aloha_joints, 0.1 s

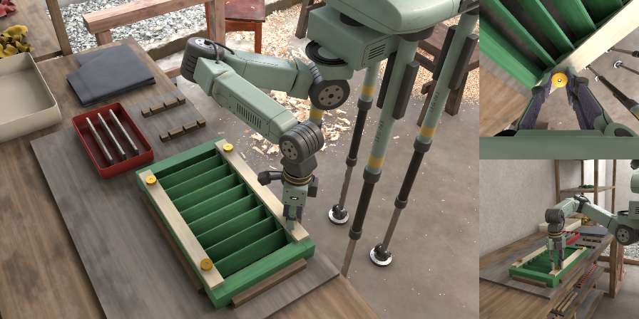R joints 26 110 -80 123 -69 87 142, 525 243 100, 0 0 -100, -70 -72 0, 25. Torso joints 587. Base. Camera 1007 747 981, -39 -59 -71, -83 56 0
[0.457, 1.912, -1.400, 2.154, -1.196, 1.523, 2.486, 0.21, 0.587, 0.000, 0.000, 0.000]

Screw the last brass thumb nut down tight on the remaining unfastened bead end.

[0.460, 1.929, -1.407, 2.158, -1.192, 1.513, 2.563, 0.00, 0.587, 0.000, 0.000, 0.000]
